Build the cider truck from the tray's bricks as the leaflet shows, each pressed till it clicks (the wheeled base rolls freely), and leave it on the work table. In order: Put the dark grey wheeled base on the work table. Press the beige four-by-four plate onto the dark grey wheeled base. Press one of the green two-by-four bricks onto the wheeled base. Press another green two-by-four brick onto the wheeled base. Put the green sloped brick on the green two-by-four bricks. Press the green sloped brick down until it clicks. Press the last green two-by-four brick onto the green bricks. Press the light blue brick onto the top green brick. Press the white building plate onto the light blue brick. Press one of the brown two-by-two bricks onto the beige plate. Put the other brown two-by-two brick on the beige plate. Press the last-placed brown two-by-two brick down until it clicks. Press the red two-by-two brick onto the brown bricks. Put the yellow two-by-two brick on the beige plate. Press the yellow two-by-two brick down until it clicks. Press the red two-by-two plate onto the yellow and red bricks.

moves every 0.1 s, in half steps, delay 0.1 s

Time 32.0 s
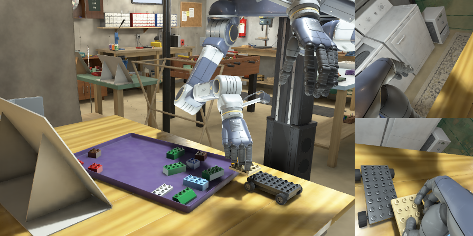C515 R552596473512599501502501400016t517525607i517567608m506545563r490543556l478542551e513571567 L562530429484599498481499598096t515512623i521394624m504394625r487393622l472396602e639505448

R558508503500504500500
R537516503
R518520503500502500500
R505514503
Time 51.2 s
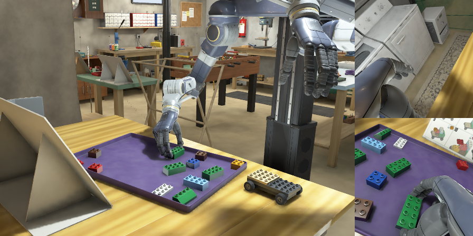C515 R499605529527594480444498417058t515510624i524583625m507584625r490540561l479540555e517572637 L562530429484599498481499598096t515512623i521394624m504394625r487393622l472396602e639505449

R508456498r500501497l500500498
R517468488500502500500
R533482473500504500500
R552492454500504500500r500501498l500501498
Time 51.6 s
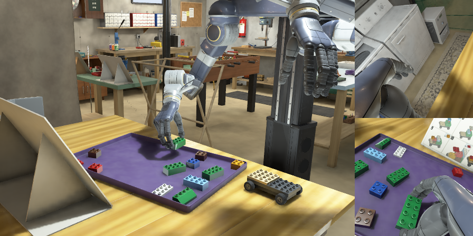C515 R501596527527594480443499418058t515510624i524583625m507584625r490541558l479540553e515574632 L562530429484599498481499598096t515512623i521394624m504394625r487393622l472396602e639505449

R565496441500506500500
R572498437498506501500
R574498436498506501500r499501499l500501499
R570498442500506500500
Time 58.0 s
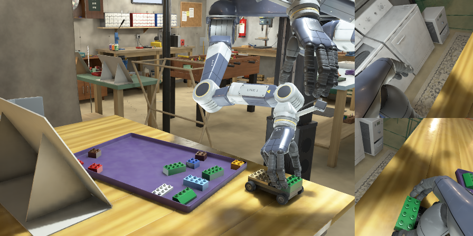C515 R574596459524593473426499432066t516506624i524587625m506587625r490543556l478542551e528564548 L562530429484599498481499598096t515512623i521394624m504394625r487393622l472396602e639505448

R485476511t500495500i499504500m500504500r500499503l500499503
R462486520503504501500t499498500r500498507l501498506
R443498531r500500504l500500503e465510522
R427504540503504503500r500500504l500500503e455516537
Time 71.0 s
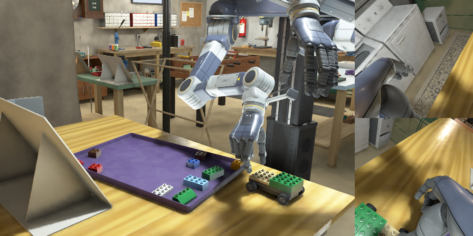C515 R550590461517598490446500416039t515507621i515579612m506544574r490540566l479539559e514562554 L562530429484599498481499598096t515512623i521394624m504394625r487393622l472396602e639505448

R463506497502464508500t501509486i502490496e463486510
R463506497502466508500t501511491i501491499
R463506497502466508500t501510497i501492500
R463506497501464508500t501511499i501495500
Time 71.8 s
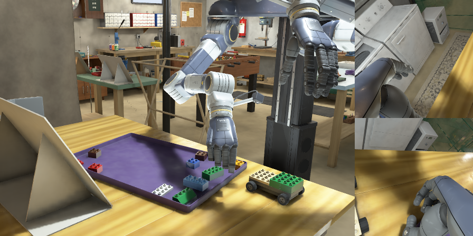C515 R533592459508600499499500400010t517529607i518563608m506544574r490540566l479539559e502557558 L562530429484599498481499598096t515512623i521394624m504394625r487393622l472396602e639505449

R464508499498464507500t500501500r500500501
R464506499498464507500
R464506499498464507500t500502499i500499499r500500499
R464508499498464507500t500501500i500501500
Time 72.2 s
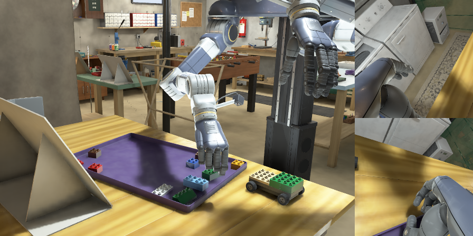C515 R525594458502600500526499403009t517529606i518563608m506544574r490540566l479539559e499555558 L562530429484599498481499598096t515512623i521394624m504394625r487393622l472396602e639505449

R464506499496464508500t500501500e487476492
R464506499496464508500
R462506499496464508500
R464508499495464506500
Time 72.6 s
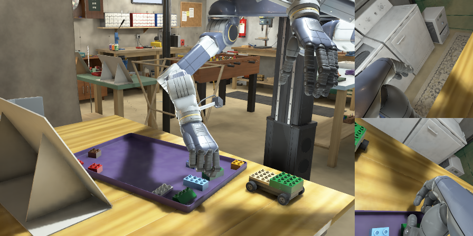C515 R517595457497600497551499414008t517530606i518564608m506544574r490540566l479539559e497551556 L562530429484599498481499598096t515512623i521394624m504394625r487393622l472396602e639505449

R464508499494464506500r500500501
R466508500494466506500
R468508500494468506500
R473510500495472504500
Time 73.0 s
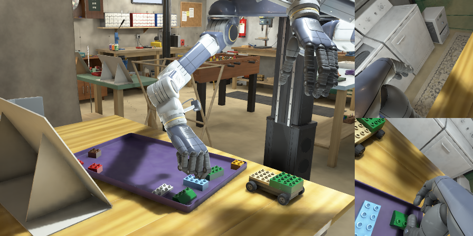C515 R509597456494600492572498430008t517530606i518564608m506544574r490540566l479539559e499547553 L562530429484599498481499598096t515512623i521394624m504394625r487393622l472396602e639505449

R479514500497480503500
R486520502499486503500
R495514504
R499504503498498501500
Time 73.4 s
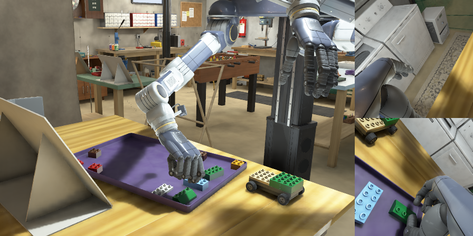C515 R505600455494599490579498439008t517530606i518564608m506544574r490540566l479539559e501545549 L562530429484599498481499598096t515512623i521394624m504394625r487393622l472396602e639505449

hold
hold
R501518504
R501536504
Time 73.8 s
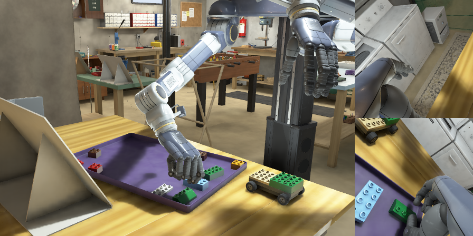C515 R505601455494599489579498439008t517530606i518564608m506544574r490540566l479539559e501546549 L562530429484599498481499598096t515512623i521394624m504394625r487393622l472396602e639505449

R503536503
R501528502501500502500
R501516504
hold
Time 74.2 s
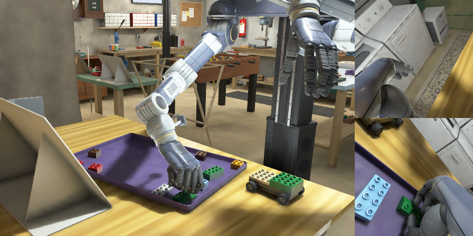C515 R506607455494599490579499439008t517530606i518564608m506544574r490540566l479539559e504546548 L562530429484599498481499598096t515512623i521394624m504394625r487393622l472396602e639505449

hold
hold
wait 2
R501500502
hold
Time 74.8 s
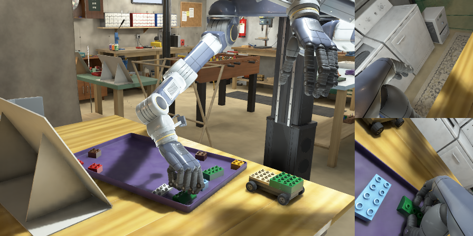C515 R506607455493599490579499439008t517530606i518564608m506544574r490540566l479539559e503546548 L562530429484599498481499598096t515512623i521394624m504394625r487393622l472396602e639505449

hold
R499500503
hold
Rt500505500i500495500
R501498504
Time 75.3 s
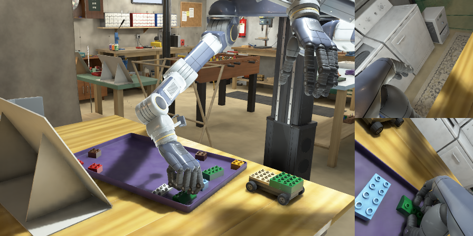C515 R505607455493599490579499439008t517530606i518564608m506544574r490540566l479539559e504546547 L562530429484599498481499598096t515512623i521394624m504394625r487393622l472396602e639505449

R501496504i500495500
Ri501495500
Rt500501500i501495500
Rt500501500i501495500
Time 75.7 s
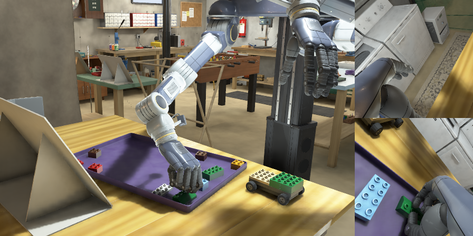C515 R505607455493599490579499439000t517535607i519557608m506544574r490540566l479539559e503546548 L562530429484599498481499598096t515512623i521394624m504394625r487393622l472396602e639505449

Rt500502500i500495500
Rt500499499i500499499
Rt500502498i500497498m500500499r500500499l500500499
Rt501505496i501495496m500500497r500500497l500500497
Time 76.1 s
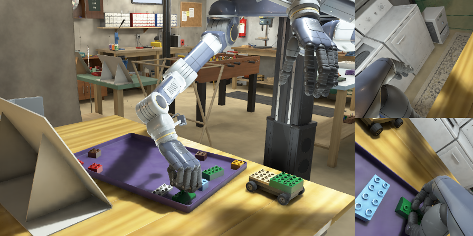C515 R505607455493599490579499439000t517535607i519554608m506544574r490540566l479539559e503546548 L562530429484599498481499598096t515512623i521394624m504394625r487393622l472396602e639505449

Rt501506497l501500497
Rm500500497r500500497
Rt501507497i501494497m500500497r500500497l501501498
R501494504m500500497r500500497l501501498
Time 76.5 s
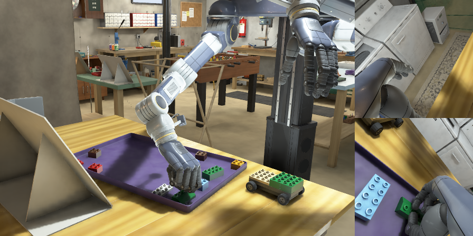C515 R505607455493599490579499439000t517535606i519554608m506544571r490540563l479539556e503546548 L562530429484599498481499598096t515512623i521394624m504394625r487393622l472396602e639505449

R501480502m500500497r500500497l500500498
R501464502m500500497r500500497l500500498
R503452503
R514456506m500500497r500501497l500501498
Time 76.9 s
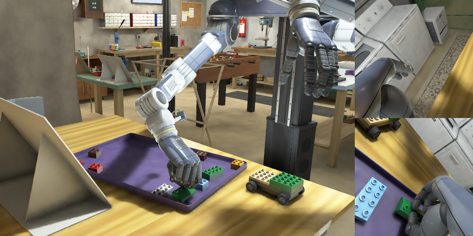C515 R506601455493599489579499439000t517535606i519554608m506544567r490540559l479540554e501545549 L562530429484599498481499598096t515512623i521394624m504394625r487393622l472396602e639505449

R533470506499502498500e486496509
R552484506500504500500
R571488507500506500500m500501498r499501499l500501499
R585490509500508500500
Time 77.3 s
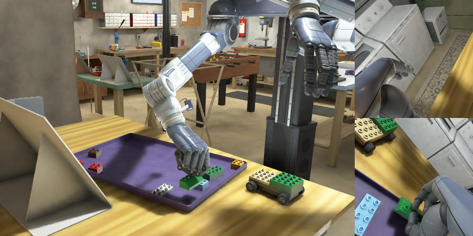C515 R514595456493599490578499437000t517535606i519554608m506544564r490541557l479541552e499548552 L562530429484599498481499598096t515512623i521394624m504394625r487393622l472396602e639505449

R587492508500508500500
R587492508499506498500r500501499
R587490508499506498500
R587490510500506500500e511498488
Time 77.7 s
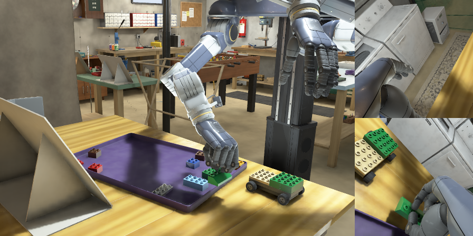C515 R533592457493599490574498433000t517535606i519554608m506545563r490542556l478542551e502551553 L562530429484599498481499598096t515512623i521394624m504394625r487393622l472396602e639505449

R587490508500506500500e513492481
R587490508500506500500
R587490508500508500500
R587492508500508500500
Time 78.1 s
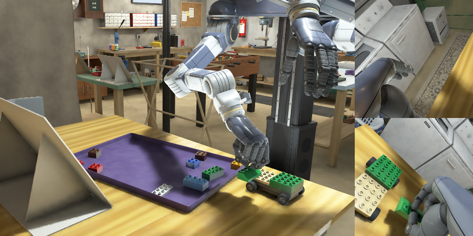C515 R552590458492599491571499430000t517535606i519554608m506545563r490542556l478542551e506551549 L562530429484599498481499598096t515512623i521394624m504394625r487393622l472396602e639505449

R587492508500506500500
R580494508500506500500
R568498508499506498500
R549506508
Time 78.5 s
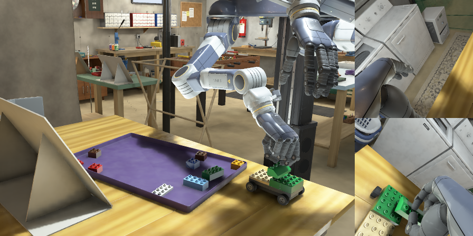C515 R571588459492599492567499426000t517535606i519554608m506545563r490542556l478542551e513551544 L562530429484599498481499598096t515512623i521394624m504394625r487393622l472396602e639505448

R527518506
R509518503
R503510503
hold
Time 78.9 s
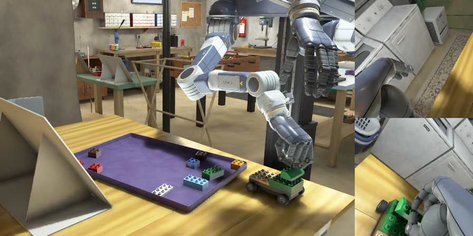C515 R576591460493599492567499425000t517535606i519554608m506545563r490542556l478542551e515552544 L562530429484599498481499598096t515512623i521394624m504394625r487393622l472396602e639505448

hold
hold
R502504506498498501500
R502508506496496501500e495494497
R500510506
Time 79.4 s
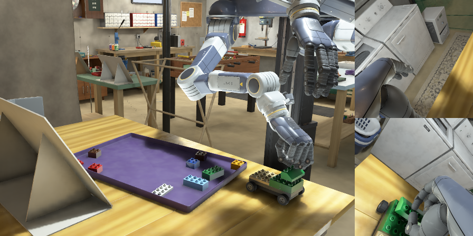C515 R576592460492599491567498426000t517535606i519554608m506545563r490542556l478542551e514552544 L562530429484599498481499598096t515512623i521394624m504394625r487393622l472396602e639505448

R499506504
R501506504
R501506502
R501508502
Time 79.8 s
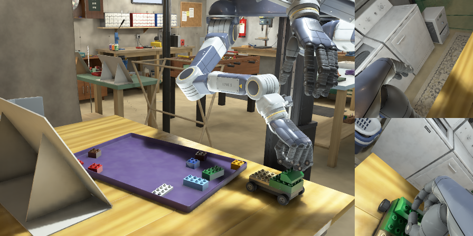C515 R576593460492599490568498427000t517535606i519554608m506545563r490542556l478542551e514552545 L562530429484599498481499598096t515512623i521394624m504394625r487393622l472396602e639505448

R501508504
hold
hold
hold
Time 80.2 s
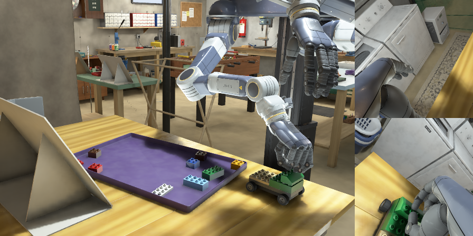C515 R576594460492599490568498427000t517535606i519554608m506545563r490542556l478542551e514553545 L562530429484599498481499598096t515512623i521394624m504394625r487393622l472396602e639505448

hold
hold
Rt500505498i501495497r500501500
R501500502t500502499i500498499
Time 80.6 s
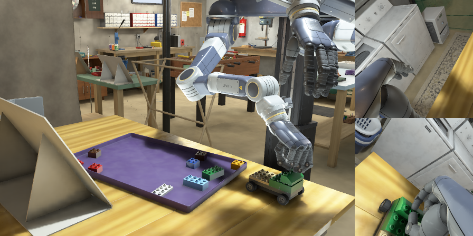C515 R576594460492599490568498427000t517535606i519554608m506545563r490542556l478542551e514553545 L562530429484599498481499598096t515512623i521394624m504394625r487393622l472396602e639505448

R501498502t500499500i500501500r500499500
R501494504t500498500i500502500r500499500
R501478504t500496500i499504500
R501466502500502500500t500493500i499509500m500499503r500499502l500499501
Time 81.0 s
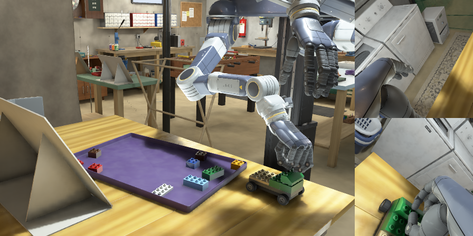C515 R576593460492599490568498427001t517534606i519556608m506545563r490542556l478542551e514552545 L562530429484599498481499598096t515512623i521394624m504394625r487393622l472396602e639505448

R501472502502512499500t500496500m500499507r500499504l501497503
R501484502503524497500t500499500m500499508l501498505
R500492500503532495500m500500506r500499506
R500494500503536495500m500500505l500500502
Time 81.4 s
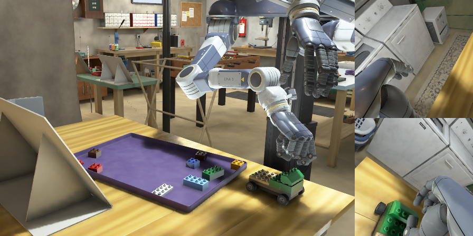C515 R576587460493599493558498419009t517530606i518564608m506543570r490541560l479539555e515551544 L562530429484599498481499598096t515512623i521394624m504394625r487393622l472396602e639505448

R500496500503536497500r500500504l500500502
R501498502501536497500r500500502
R501500502501538496500r500500502l500500502
R499500503502538493500l500500502e510494493
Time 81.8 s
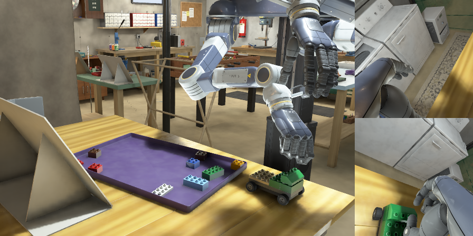C515 R576586460495600496533498406009t517530606i518564608m506543574r490540565l479539558e518552543 L562530429484599498481499598096t515512623i521394624m504394625r487393622l472396602e639505448

R499500503502536493500
R500498500501536496500
R501500502501538496500
R501500502499538496500
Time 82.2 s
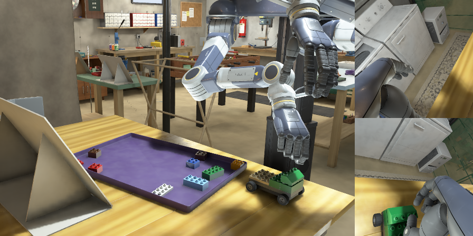C515 R576586459499600498505499400009t517530606i518564608m506543574r490540566l478539559e521552542 L562530429484599498481499598096t515512623i521394624m504394625r487393622l472396602e639505448

R499500503499536496500
R499500503498536494500
R499502503498536494500
R501502502498536494500
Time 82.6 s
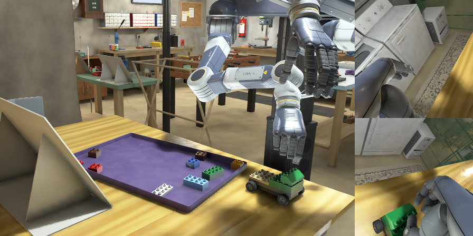C515 R576586459503600497477498403009t517530606i518564608m506543574r490540566l478539559e525553541 L562530429484599498481499598096t515512623i521394624m504394625r487393622l472396602e639505448

R501500502498538494500
R501500502499538496500e522486484
R501500502497536497500
R499500503497534497500
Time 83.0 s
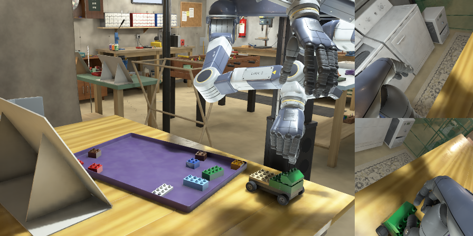C515 R576586459506600495450499413009t517530606i518564608m506543574r490540566l478539559e530552538 L562530429484599498481499598096t515512623i521394624m504394625r487393622l472396602e639505448

R499500503497532497500
R501500504497528497500
R501500504497522497500
R499500503497516499500
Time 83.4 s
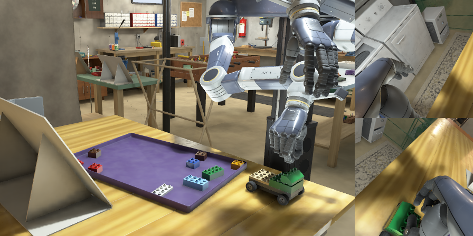C515 R576586459507599492432499427009t517530606i518564608m506543574r490540566l478539559e535551537 L562530429484599498481499598096t515512623i521394624m504394625r487393622l472396602e639505448

hold
R501502504500502500500
hold
hold
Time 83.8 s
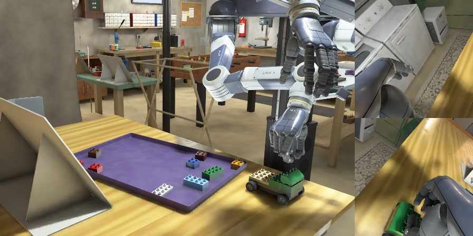C515 R576586459507599490428499431009t517530606i518564608m506543574r490540566l478539559e536551537 L562530429484599498481499598096t515512623i521394624m504394625r487393622l472396602e639505448

hold
Rt501497505i499503505m499500505
Rt501486514i499516515m499505523
Rt501472517i501530516m498527543
Rt500465512i504532510m499551544
Rt499471503i505521502m500551527
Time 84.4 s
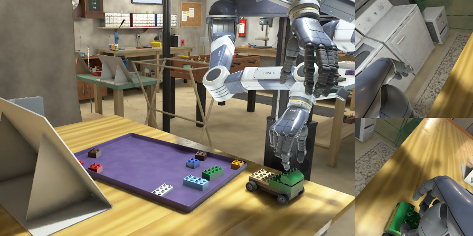C515 R576586459507599490428499431062t518504624i518594626m503567617r490540566l478539559e536551537 L562530429484599498481499598096t515512623i521394624m504394625r487393622l472396602e639505448

Rt497484499i505509500m503537508
Ri504505498m502519500
hold
Rt499504501i501497500m500496500
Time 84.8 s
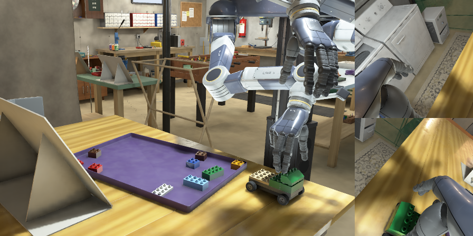C515 R576586459507599490428499431096t516488623i523602626m506606625r490540566l478539559e536551537 L562530429484599498481499598096t515512623i521394624m504394625r487393622l472396602e639505448

R501508504t499508501i500497500m500495500
R501516504499498498500t500509501i500499499m500495500
R501520502m500495500
R501522502t500505500
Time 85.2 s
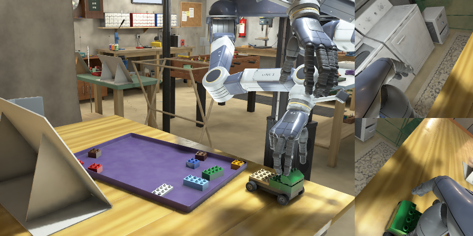C515 R576588459508599490428499430085t515497624i523595627m506599625r490540566l478539559e536552538 L562530429484599498481499598096t515512623i521394624m504394625r487393622l472396602e639505448

R501522504t500505500m500495500
R501520504t500506500i501509498m500495500
R501518502t500506500m500495500
R501514502t500506500m500495500
